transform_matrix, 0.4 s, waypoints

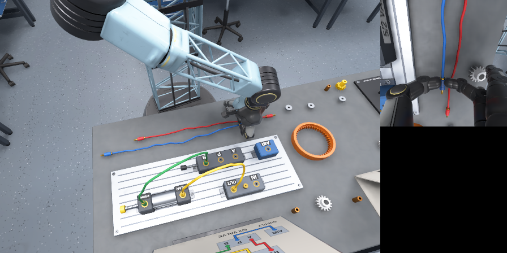R 561 71 37, -15 2 -99, -98 16 15, 5, tips 0 -17 158, 30 103 173, 0 11 160, -30 95 176. Base. Camera 906 -273 781, -48 18 -86, 37 93 -2
matrix: -0.162 -0.976 -0.148 0.561 -0.987 0.160 0.024 0.071 0.000 0.150 -0.989 0.037; gripper: 0.005; thumb: 0.000 -0.017 0.158; index: 0.030 0.103 0.173; middle: 0.000 0.011 0.160; ring: -0.030 0.095 0.176
base: 0.000 0.000 0.000

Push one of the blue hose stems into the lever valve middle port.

matrix: -0.162 -0.976 -0.149 0.561 -0.987 0.160 0.024 0.071 0.001 0.151 -0.989 0.039; gripper: 0.000; thumb: 0.000 0.000 0.148; index: 0.030 0.104 0.172; middle: 0.000 -0.014 0.143; ring: -0.030 0.100 0.174
